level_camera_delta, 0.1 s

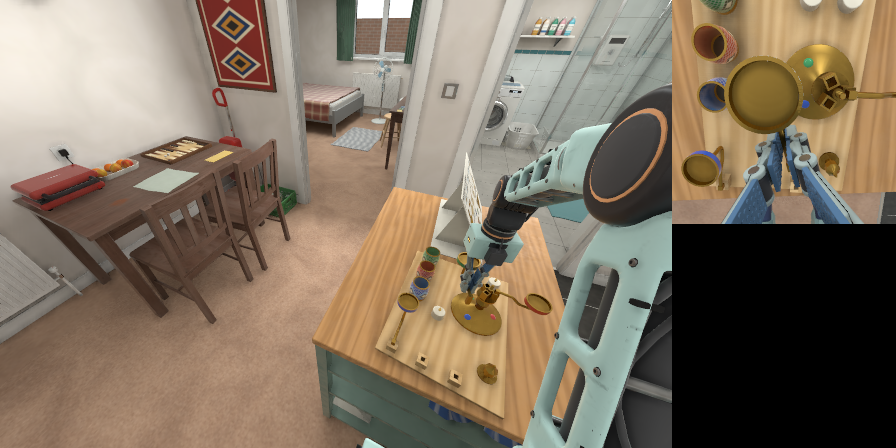R 355 536 402, -1 100 -3, 98 0 -21, 7. Base. Camera 1507, 0 63 78, 100 0 0

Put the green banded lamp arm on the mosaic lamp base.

R537481534502488499493 B500500500
